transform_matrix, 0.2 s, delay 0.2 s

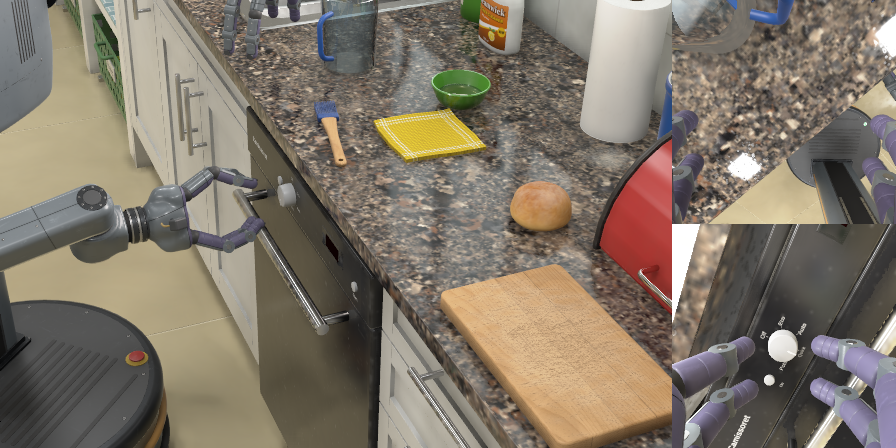R 511 84 777, 71 70 -1, 31 -32 -89, 50, tips 22 -35 176, 22 35 176, -22 35 176, -22 -35 176. L 434 313 991, 0 0 -100, 0 -100 0, 151, tips 22 88 176, 22 -88 176, -22 -88 176, -22 88 176. Camera 1276 -1345 1795, -32 77 -55, 92 39 1
right matrix: 0.629 0.307 0.714 0.511 -0.637 -0.323 0.700 0.084 0.446 -0.895 -0.007 0.777; gripper: 0.050; thumb: 0.022 -0.035 0.176; index: 0.022 0.035 0.176; middle: -0.022 0.035 0.176; ring: -0.022 -0.035 0.176
left matrix: 1.000 0.001 -0.001 0.434 0.001 -1.000 0.000 0.313 -0.001 0.000 -1.000 0.991; gripper: 0.151; thumb: 0.022 0.088 0.176; index: 0.022 -0.088 0.176; middle: -0.022 -0.088 0.176; ring: -0.022 0.088 0.176

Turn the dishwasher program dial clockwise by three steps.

right matrix: 0.627 0.309 0.715 0.475 -0.639 -0.321 0.699 0.050 0.446 -0.895 -0.004 0.776; ring: -0.022 -0.036 0.176
left matrix: 1.000 0.001 -0.001 0.434 0.001 -1.000 0.000 0.313 -0.001 0.000 -1.000 0.992
